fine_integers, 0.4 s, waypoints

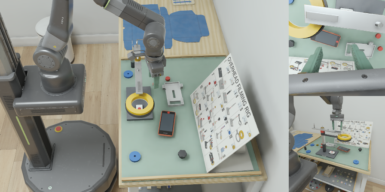R 484 -139 259, 0 0 -100, -21 98 0, 57. Base. Camera 411 -1125 1285, 2 66 -75, 100 -4 -1
48447,-13863,25948,-3351,31218,37,5690,0,0,0

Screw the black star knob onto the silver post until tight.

54661,-25748,16415,-7727,30449,-35,5690,1,-10,-2
